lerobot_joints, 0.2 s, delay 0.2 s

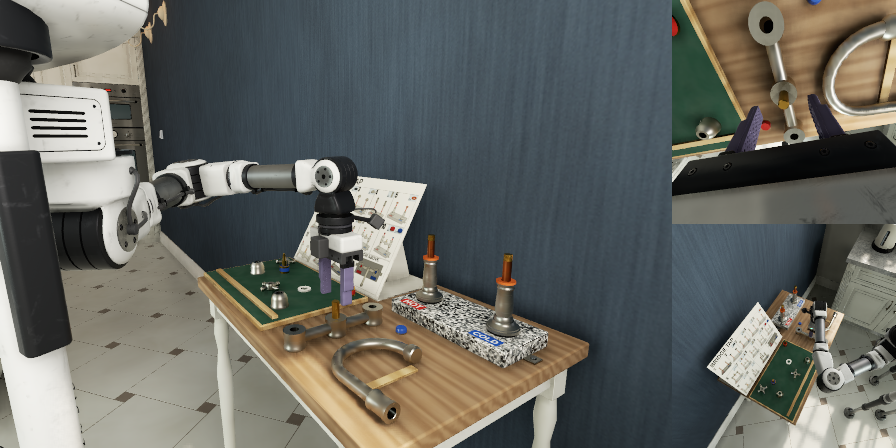R joints -37 94 83 126 83 93 114, 587 -169 87, 0 1 -100, -39 -92 -1, 60. Torso joints 536. Base. Camera -14 -577 372, 81 55 -20, 56 -83 -1
{"j1.pos": -37.0, "j2.pos": 94.1, "j3.pos": 83.2, "j4.pos": 125.9, "j5.pos": 82.7, "j6.pos": 93.4, "j7.pos": 113.7, "grip.pos": 55, "t1.pos": 536.3, "forward.pos": 0.0, "left.pos": 0.0, "turn_left.pos": 0.0}

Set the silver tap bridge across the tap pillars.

{"j1.pos": -36.7, "j2.pos": 91.1, "j3.pos": 89.9, "j4.pos": 126.2, "j5.pos": 88.9, "j6.pos": 90.2, "j7.pos": 113.1, "grip.pos": 55, "t1.pos": 536.3, "forward.pos": 0.0, "left.pos": 0.0, "turn_left.pos": 0.0}
